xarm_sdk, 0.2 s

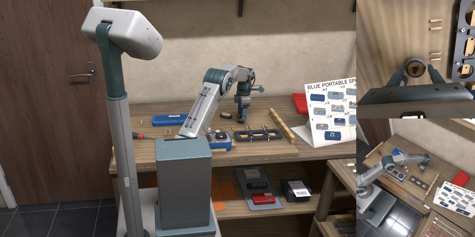R 590 -390 67, 0 0 -100, -100 2 0, 65. Base. Camera -734 58 820, 87 -7 -49, -10 -99 -2
arm.set_servo_cartesian([589.7, -389.8, 66.6, -179.8, -0.1, -91.4])
arm.set_gripper_position(503)
base.move(0.0, 0.0, 0.0)

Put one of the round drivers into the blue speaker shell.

arm.set_servo_cartesian([588.7, -385.9, 83.9, -179.8, -0.1, -91.4])
